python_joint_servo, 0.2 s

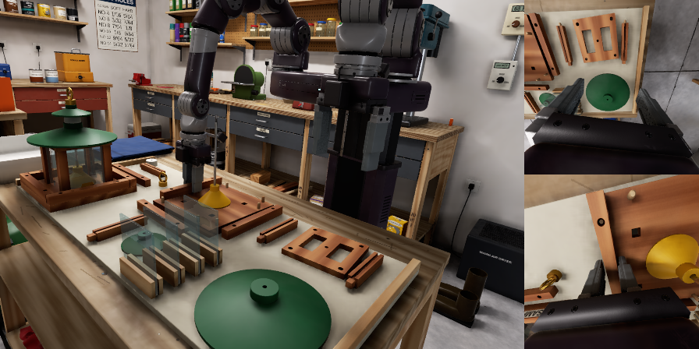R joints -11 53 39 77 -3 11 1, 429 -120 845, 1 -1 -100, -21 98 -1, 27. L joints 26 15 39 96 0 30 -26, 382 346 1047, 0 0 -100, 0 100 0, 94. Torso joints 847. Base. Camera 810 690 1175, -58 -75 -31, -80 59 7
right.servo_j([-0.190, 0.920, 0.676, 1.344, -0.051, 0.195, 0.026])
right.gripper.move(0.027)
left.servo_j([0.453, 0.268, 0.678, 1.672, 0.000, 0.525, -0.453])
left.gripper.move(0.094)
torso.move(0.847)
base.move(0.000, 0.000, 0.000)

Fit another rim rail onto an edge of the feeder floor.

right.servo_j([-0.191, 0.912, 0.676, 1.351, -0.050, 0.197, 0.026])
right.gripper.move(0.033)
